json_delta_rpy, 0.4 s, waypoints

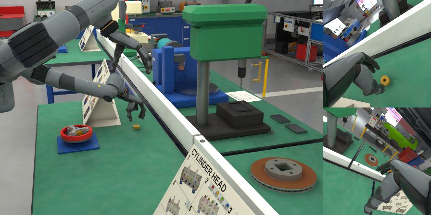R 481 -296 1256, 0 0 -100, 87 -50 0, 96, tips 17 -13 122, 29 106 123, 6 107 125, -18 107 121. L 719 150 882, 0 0 -100, -99 -15 0, 47, tips 16 -15 123, 26 -79 125, 6 -79 125, -13 -40 67. Base. Camera -57 -1397 1559, 48 81 -34, 86 -52 -1

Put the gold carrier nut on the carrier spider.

{"right": {"position": {"x": -1.4, "y": -0.6, "z": 0.2}, "rotation": {"roll": 0.0, "pitch": 0.0, "yaw": -0.1}}, "left": {"position": {"x": 1.7, "y": -1.0, "z": -10.0}, "rotation": {"roll": -0.1, "pitch": -0.3, "yaw": 0.1}, "thumb": {"thumb_x": -0.2, "thumb_y": 0.4, "thumb_z": 0.0}, "index": {"index_x": 0.5, "index_y": -0.7, "index_z": 0.0}, "middle": {"middle_x": 0.0, "middle_y": 0.3, "middle_z": 0.2}, "ring": {"ring_x": -0.3, "ring_y": -0.6, "ring_z": -1.6}}}
